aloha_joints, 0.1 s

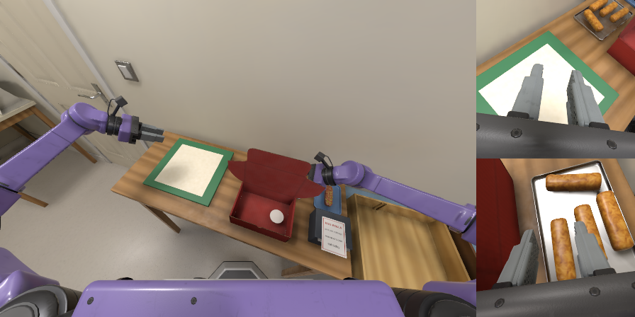R joints 93 82 63 116 118 36 -73, 468 -228 97, 31 70 -64, 91 -41 0, 43. L joints 80 74 101 89 115 75 -87, 567 295 249, 27 -77 -57, -94 -34 1, 30. Torso joints 815. Base. Head 0 52. Camera 125 0 665, 62 0 -78, 0 -100 0
[1.403, 1.284, 1.768, 1.557, 2.012, 1.304, -1.519, 0.32, 1.622, 1.439, 1.099, 2.026, 2.051, 0.637, -1.272, 0.46, 0.815, 0.000, 0.000, 0.000, 0.000, 0.901]

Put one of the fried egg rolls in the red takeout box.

[1.403, 1.285, 1.768, 1.558, 2.012, 1.301, -1.517, 0.32, 1.605, 1.424, 1.094, 2.014, 2.070, 0.616, -1.289, 0.46, 0.815, 0.000, 0.000, 0.000, 0.000, 0.901]
